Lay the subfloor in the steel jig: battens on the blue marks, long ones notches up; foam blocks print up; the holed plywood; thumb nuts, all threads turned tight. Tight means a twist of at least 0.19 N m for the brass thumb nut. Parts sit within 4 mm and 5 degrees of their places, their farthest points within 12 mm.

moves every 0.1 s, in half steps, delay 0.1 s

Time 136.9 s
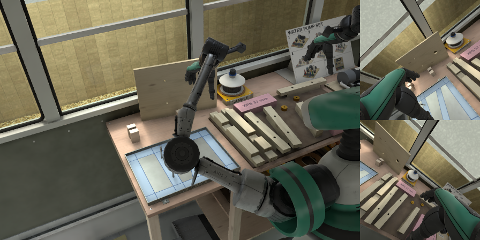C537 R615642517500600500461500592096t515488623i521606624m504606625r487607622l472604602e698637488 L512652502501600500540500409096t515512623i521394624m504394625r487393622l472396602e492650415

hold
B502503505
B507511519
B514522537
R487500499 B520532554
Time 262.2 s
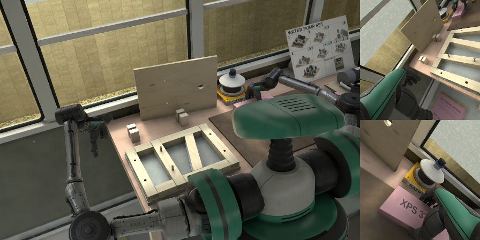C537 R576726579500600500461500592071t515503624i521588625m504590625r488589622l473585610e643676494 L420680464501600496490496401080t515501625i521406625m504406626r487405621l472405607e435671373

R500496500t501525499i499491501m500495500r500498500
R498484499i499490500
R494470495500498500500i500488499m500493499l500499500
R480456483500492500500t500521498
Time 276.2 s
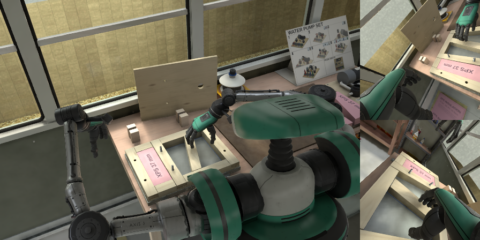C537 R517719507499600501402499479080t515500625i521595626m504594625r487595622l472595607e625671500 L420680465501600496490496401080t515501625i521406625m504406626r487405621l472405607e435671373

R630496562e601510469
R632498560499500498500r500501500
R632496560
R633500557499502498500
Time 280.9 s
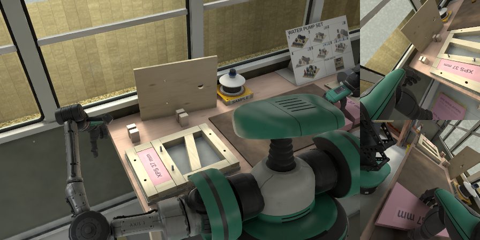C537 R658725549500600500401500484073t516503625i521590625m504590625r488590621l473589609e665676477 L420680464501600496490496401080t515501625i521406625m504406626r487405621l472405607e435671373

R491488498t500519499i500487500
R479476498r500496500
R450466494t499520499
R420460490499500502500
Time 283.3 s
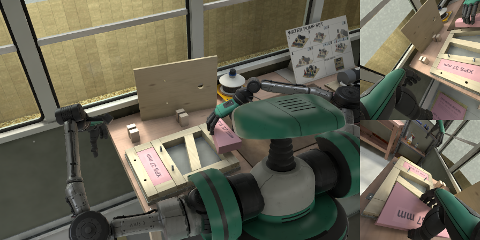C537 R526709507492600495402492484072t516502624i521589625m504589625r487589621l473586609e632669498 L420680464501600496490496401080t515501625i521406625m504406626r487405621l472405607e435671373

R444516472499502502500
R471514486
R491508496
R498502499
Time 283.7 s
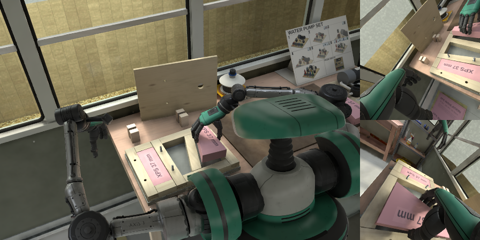C537 R516712502491599494402491485072t516502624i521589625m504589625r487589621l473586609e625670500 L420680465501600496490496401080t515501625i521406625m504406626r487405621l472405607e435671373

hold
hold
R499502504498496501500
R500504508496494501500
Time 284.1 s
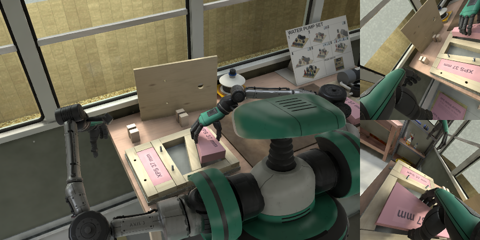C537 R515712502491599494402490485072t516502624i521589625m504589625r487589621l473586609e625670500 L420680464501600496490496401080t515501625i521406625m504406626r487405621l472405607e435671373

R500512506
R501516504498498499500t498520500m500494500r501496500
R502514506
R505506509
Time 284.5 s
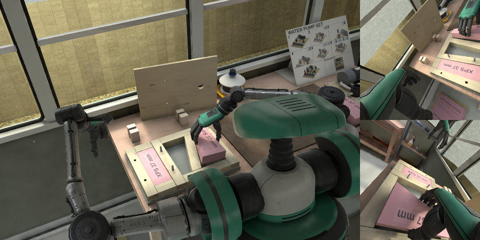C537 R516715503492599492402490483072t515502624i521589625m504589625r488589621l473586609e625672500 L420680464501600496490496401080t515501625i521406625m504406626r487405621l472405607e435671373

R502504508501500498500
R499504504505500494500
R496506501505500490500
R496508499507500488500
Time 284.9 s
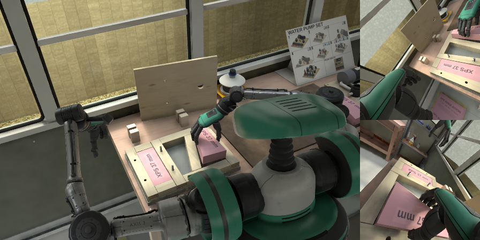C537 R516716504495600494402494482072t515502625i521589625m504589625r488588621l473586609e623672500 L420680464501600496490496401080t515501625i521406625m504406626r487405621l472405607e435671373

R495512497507500490500
R497514497507500494500e488486501
R499516496505500496500
R499512496506500500500
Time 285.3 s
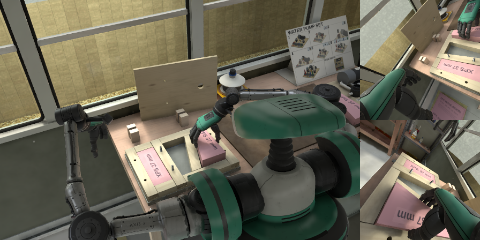C537 R515719503501600499402501482072t515502625i521589625m504589625r488588621l473586609e620669501 L420680464501600496490496401080t515501625i521406625m504406626r487405621l472405607e435671373

R499508496
hold
Rt500521500r500497500
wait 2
R501504498
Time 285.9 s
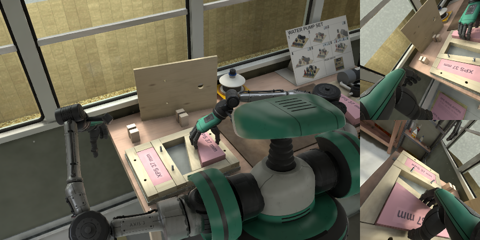C537 R515720503500600500402500482072t515502625i521589625m504589625r488588621l473586609e621669501 L420680464501600496490496401080t515501625i521406625m504406626r487405621l472405607e435671373

R501510498
R501514498500502500500
R500512500502502499500t500516500i499492500m500496500
Rt500505500i500497500m500499500r500499500
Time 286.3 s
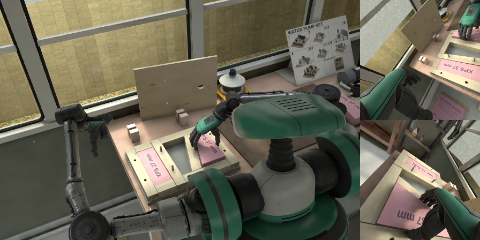C537 R515722503500600501401500483072t515501625i521589625m504589625r488588621l473586609e621670501 L420680464501600496490496401080t515501625i521406625m504406626r487405621l472405607e435671373

Rt500499500i500501500m500501500r500501500
Rt500499500i500501500r500502500l500502500
Rt500499500i500502500m500502500r500502500l501500500
Rt500498500i500503500m500503500r500503500l501501500
Rt500496500i500504500m500505500r500504500l500502499
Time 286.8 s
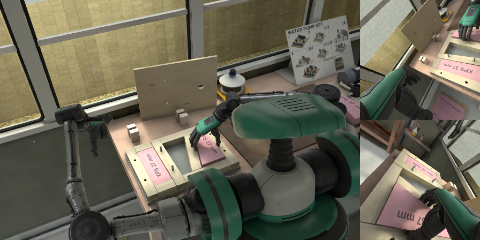C537 R515722503500600501401500483077t515499624i521592625m504591625r488591621l473587609e621670501 L420680464501600496490496401080t515501625i521406625m504406626r487405621l472405607e435671373

Rt500497500m500506500l500503500
Rt500500501m500505500
Rt500502500
R499498498t500502500m500502500l499502500
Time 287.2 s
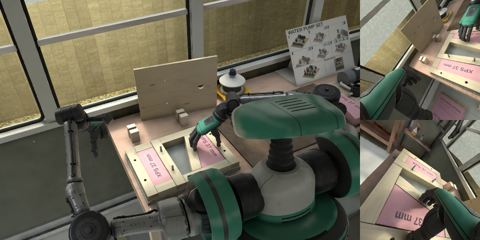C537 R515722503500600501401500483084t515496625i521594625m504596625r488594621l473590609e621670501 L420680464501600496490496401080t515501625i521406625m504406626r487405621l472405607e435671373

R499486498
R502474501500502500500t500502500m500499500r500502500l499505498
R520474513500508500500t500501500l500505498
R541484528500518500500m500498500
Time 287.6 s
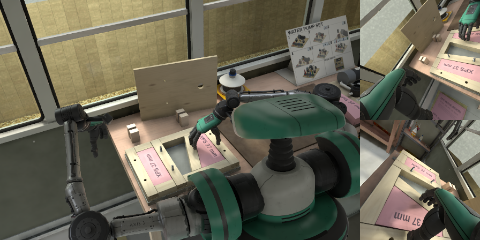C537 R516719504500600501401501485082t515499624i521594625m504596625r488595621l473593608e622669500 L420680464501600496490496401080t515501625i521406625m504406626r487405621l472405607e435671373

R572488548500530500500
R596486566498542501500e590486472
R613484575498550501500
R621482580500552500500
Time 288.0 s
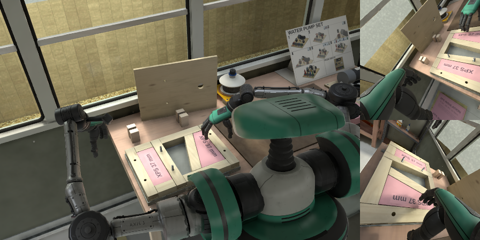C537 R533716516500600500401500512081t515499624i521594625m504595625r488596621l472596607e639667495 L420680465501600496490496401080t515501625i521406625m504406626r487405621l472405607e435671373

R623484579500554500500
R625482580500556500500
R627482578499556498500e572498448
R626480576499556498500
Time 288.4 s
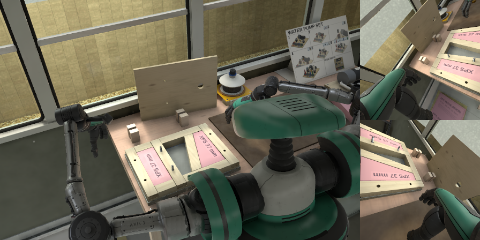C537 R558713532500600500413500549081t515499624i521594625m504595625r488596621l472596607e656668485 L420680464501600496490496401080t515501625i521406625m504406626r487405621l472405607e435671373

R627482573499558498500
R629482573500558500500
R630480569500560500500
R632480566500562500500
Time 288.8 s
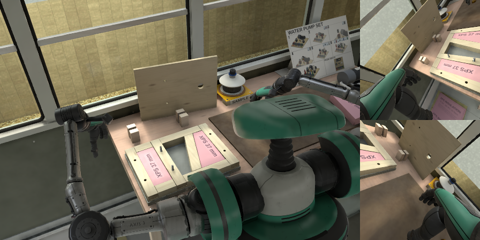C537 R584709546500600500439500579081t515499624i521594625m504595625r488596621l472596607e666669476 L420680464501600496490496401080t515501625i521406625m504406626r487405621l472405607e435671373

R632480562499564498500
R636480559499564498500
R636480552499566498500
R639480547500568500500
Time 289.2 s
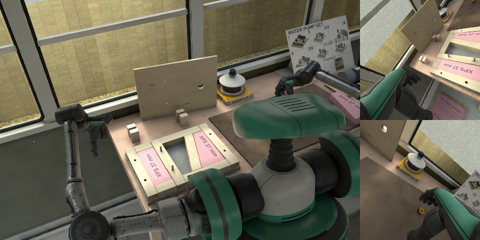C537 R615705559500600500486500599081t515499624i521594625m504595625r488596621l472596607e670671470 L420680464501600496490496401080t515501625i521406625m504406626r487405621l472405607e435671373

R639478543500570500500e507496490
R640478539499572498500e503494497
R641476534499572498500e499492502
R641480528499572498500e496494507
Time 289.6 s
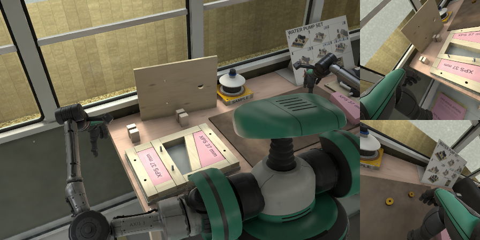C537 R643701566499600500535501594081t515499624i521594625m504595625r488596621l472596607e671670469 L420680464501600496490496401080t515501625i521406625m504406626r487405621l472405607e435671373

R640476522500574500500e493492512
R638478516500574500500e487490520
R633480514499572498500e483488526
R626484511499568498500e476484532
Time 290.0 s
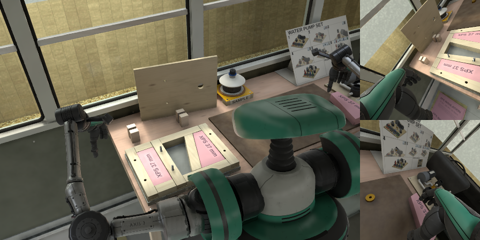C537 R668697569499600500572501569081t515499624i521594625m504595625r488596621l472596607e669668471 L420680464501600496490496401080t515501625i521406625m504406626r487405621l472405607e435671373

R602496508499556498500e479488527
R574512506499542498500e481492522
R543532504499524498500
R518546503499512498500
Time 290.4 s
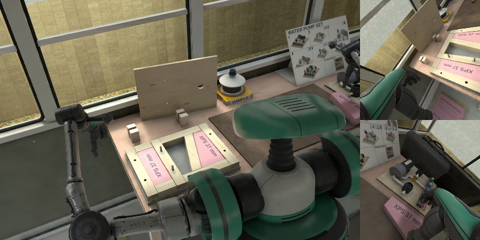C537 R685700571499600500590501543081t515499624i521594625m504595625r488596621l472596607e666667476 L420680464501600496490496401080t515501625i521406625m504406626r487405621l472405607e435671373

R504556501
R500558500
R500556500
R498552501
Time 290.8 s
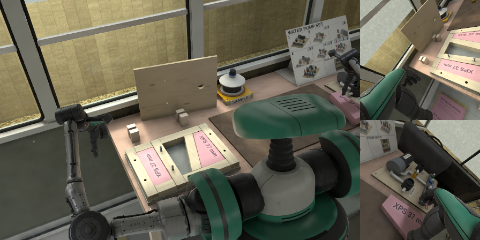C537 R685710571500600500591500542081t515499624i521594625m504595625r488596621l472596607e667670475 L420680464501600496490496401080t515501625i521406625m504406626r487405621l472405607e435671373

R499540502
R500528500
R500514500
hold
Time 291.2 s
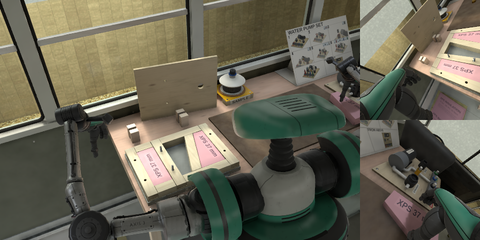C537 R685717571500600500591500543081t515499624i521594625m504595625r488596621l472596607e667671475 L420680464501600496490496401080t515501625i521406625m504406626r487405621l472405607e435671373

hold
hold
R499508498
R499518498
R501530496500502500500
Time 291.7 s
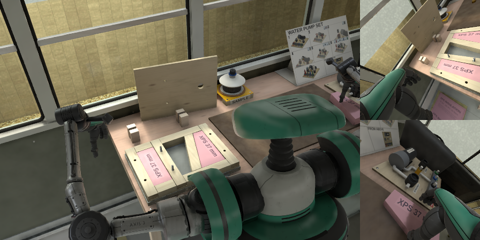C537 R685719570500600500591500543081t515499624i521594625m504595625r488596621l472596607e667672474 L420680464501600496490496401080t515501625i521406625m504406626r487405621l472405607e435671373

R499534498
R499532498
R500524500t500503500i500496500m500497500r500497500l500498501
Rt500505500i500494500m500495500r500494500l500496502
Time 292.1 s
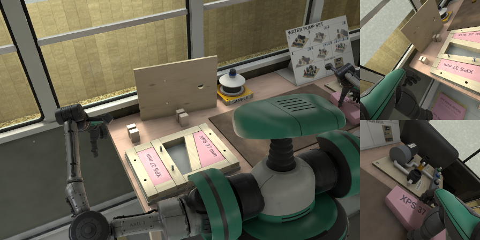C537 R685725570500600500591500542080t515499624i521594625m504595625r488595621l472596607e667673474 L420680464501600496490496401080t515501625i521406625m504406626r487405621l472405607e435671373

R501504498i500494500m500495500
Rt500504500i500494500m500495500r500494500l500496502
Rt500504500i500494500m500495500r500494500l500496501
Rt499500500i500499500m500495500r500495500l500496501
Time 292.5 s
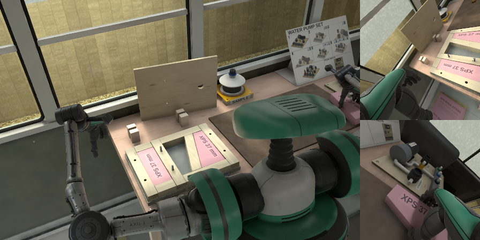C537 R685725570500600500591500542069t516503624i521587625m504588625r488587621l473588610e668673474 L420680464501600496490496401080t515501625i521406625m504406626r487405621l472405607e435671373

Rm500495500r500499500l500496500
Rt500505500i500498500m500499500l499497499
Rt500514500i500493500m500499500r500499500
Rt501522500i500489500m500497500r500497500
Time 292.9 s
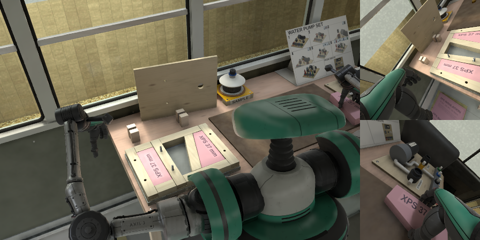C537 R685725570500600500591500542068t515504624i521587625m504587625r488587621l473583610e668673474 L420680464501600496490496401080t515501625i521406625m504406626r487405621l472405607e435671373

R500496500t501523499i500488500m500495499
R500484500i500487500m500493499l500499500
R500466500r500496500l500499500
R500440500
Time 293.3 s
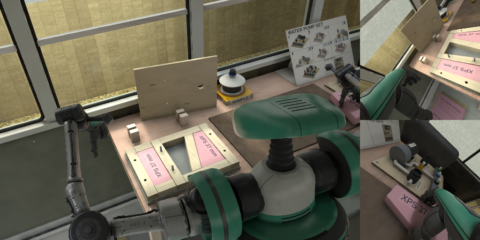C537 R685721570500600500591500542067t516505625i521586626m504587625r488587621l472582609e668673474 L420680465501600496490496401080t515501625i521406625m504406626r487405621l472405607e435671373

R500420500
R498408499500498500500e497474505
R491408498500496500500
R472418498500488500500
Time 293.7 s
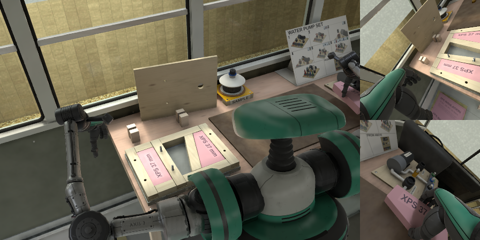C537 R684703570500600500590500543067t516505625i521586626m504587625r488587621l472582609e667669475 L420680464501600496490496401080t515501625i521406625m504406626r487405621l472405607e435671373

R449438496500476500500
R412462492501458498500
R384486488501444498500
R363500486501434498500
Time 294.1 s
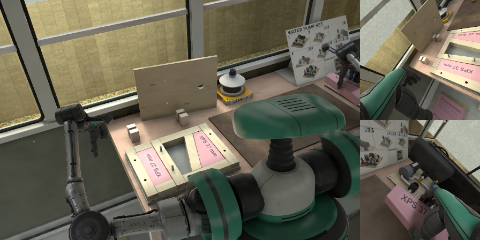C537 R668697569501600501576499564067t516505625i521586626m504587625r488587621l472582609e669668472 L420680464501600496490496401080t515501625i521406625m504406626r487405621l472405607e435671373

R356508483502430499500
R351510481502428499500
R350510479500428500500
R351508474500428500500t499522498e499496502
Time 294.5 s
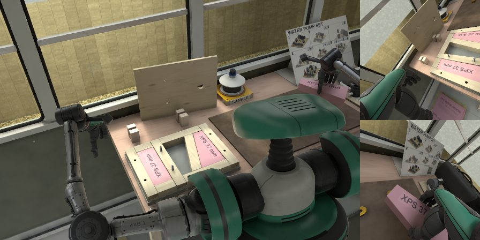C537 R639698565502600502537497593067t516505625i521586626m504587625r488587621l472582609e671670469 L420680464501600496490496401080t515501625i521406625m504406626r487405621l472405607e435671373

R352508470502430501500e496494507
R353508466502432501500e493494512
R353512461502432501500e489494520
R353510459502432501500e483492521
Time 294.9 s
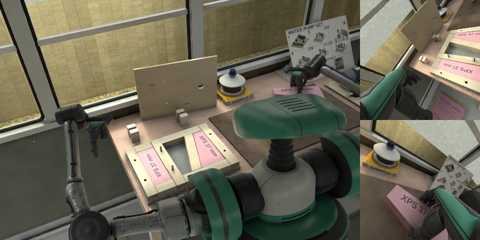C537 R607700557501600504485496599067t515504624i521586626m504587625r488587621l472582609e669669471 L420680464501600496490496401080t515501625i521406625m504406626r487405621l472405607e435671373

R354510455502432501500e479490527
R358510447501434502500e472490533
R359508445501436502500e467490537
R361508443501438504500e460490541
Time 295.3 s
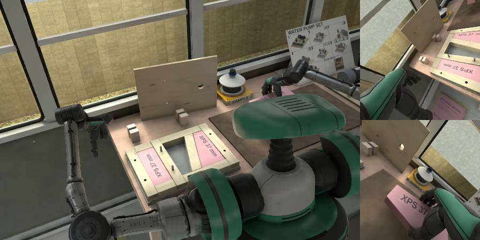C537 R582702549499600505448495585067t515504624i521586626m504587625r488587621l472582609e664667478 L420680464501600496490496401080t515501625i521406625m504406626r487405621l472405607e435671373

R361508438501438504500e456490542
R364508433501440504500e445494547
R364508433501440502500e439494549
R365508431501442502500e429492550
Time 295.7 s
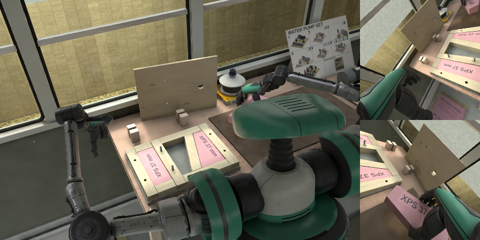C537 R555703536496600504417494556067t515504624i521586626m504587625r488587621l472582609e653665487 L420680464501600496490496401080t515501625i521406625m504406626r487405621l472405607e435671373

R367506428501442504500e422492548
R368508426501442504500e415498545
R370510423499444504500e405506544
R370508423499444502500e393506539
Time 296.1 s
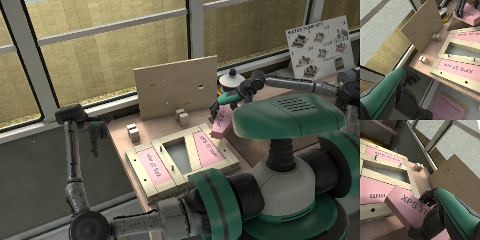C537 R528705521493600502402493519067t515504624i521586626m504587625r488587621l472582609e636664496 L420680464501600496490496401080t515501625i521406625m504406626r487405621l472405607e435671373

R371508421501446502500
R371506421501446504500
R377510419499448504500e375522515
R387512426499452502500e383524505
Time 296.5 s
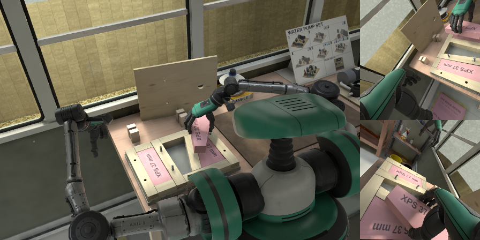C537 R500707503492600498403492477067t515504624i521586626m504587625r488587621l472582609e612667501 L420680464501600496490496401080t515501625i521406625m504406626r487405621l472405607e435671373

R403516437501458502500e391522496
R431528455501470502500t501522499i499488499e419524492
R459534474501482502500e454522492
R484532488e482518497
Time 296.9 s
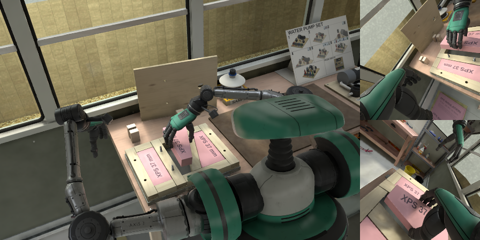C537 R488711495492600497409491460067t515504624i521586625m504587625r487587621l472582609e595671500 L420680465501600496490496401080t515501625i521406625m504406626r487405621l472405607e435671373

R494526495501498502500e496514499
R500516500
hold
hold
